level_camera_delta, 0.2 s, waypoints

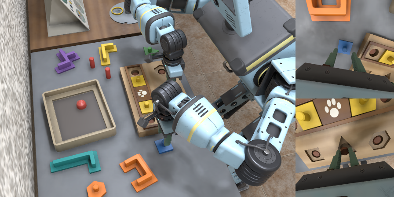R 89 964 920, 0 100 -1, -23 1 97, 24. L 58 960 676, 0 100 0, -32 0 95, 44. Base. Camera 1022, 0 75 66, 100 0 0

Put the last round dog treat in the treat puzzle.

R499510500500500500497 B500500500
